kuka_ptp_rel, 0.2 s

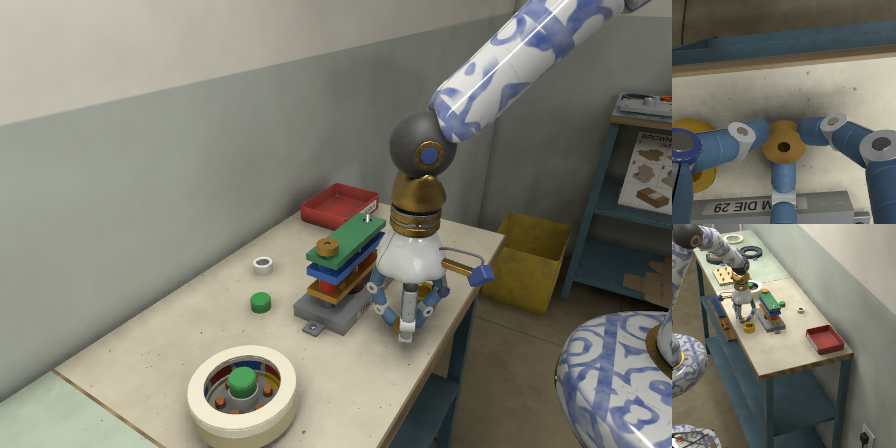R joints 0 21 26 118 -13 43 -20, 423 144 18, 0 0 -100, 59 81 0, 22, tips 0 -19 145, 16 9 145, -17 10 145. Torso joints 466. Base. Camera 252 610 431, 46 -75 -47, -86 -52 0

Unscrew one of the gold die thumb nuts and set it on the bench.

PTP_REL {A1 -0.26, A2 0.24, A3 -0.11, A4 -0.14, A5 -0.17, A6 0.16, A7 0.39}
GRIP(7.7)
SET_thumb({thumb_x 0.0, thumb_y -5.9, thumb_z 4.8})
SET_index({index_x 6.0, index_y 4.0, index_z 8.0})
SET_middle({middle_x -6.1, middle_y 3.5, middle_z 8.0})
